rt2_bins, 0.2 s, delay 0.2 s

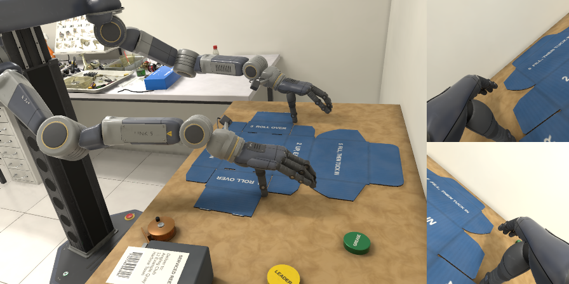R 780 -11 796, 39 12 -91, 87 27 40, 96, tips 15 -10 124, 21 106 124, 4 106 125, -13 107 122, -28 104 102. L 717 375 796, 41 0 -91, -91 -2 -41, 96, tips 15 8 124, 21 -106 124, 4 -106 125, -13 -107 122, -28 -104 102. Base. Camera 1001 -595 1246, -50 73 -46, 85 51 -12

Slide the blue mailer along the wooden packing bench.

0 107 126 128 128 127 130 0 128 127 128 128 128 128 128 128 128 128 128 128 128 128 128 106 126 128 128 128 130 0 129 130 128 128 128 128 128 128 128 128 128 128 128 128 128 128 128 128
